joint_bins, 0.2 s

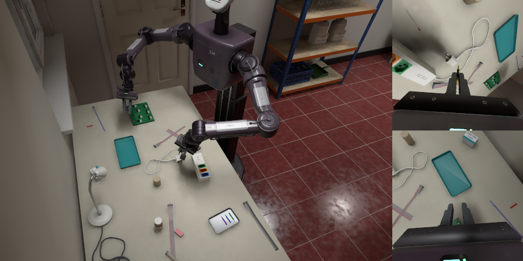R joints 44 68 -53 108 -61 -13 73, 501 -253 164, 34 29 -90, 70 -72 3, 20. L joints 54 57 -71 104 -64 3 -26, 426 144 121, -4 -49 -87, 44 -79 43, 5. Torso joints 774. Base. Camera 1019 870 1178, -49 -52 -70, -75 66 4

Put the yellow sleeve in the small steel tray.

135 125 122 114 128 123 69 46 132 135 128 118 116 123 136 0 128 128 128 128
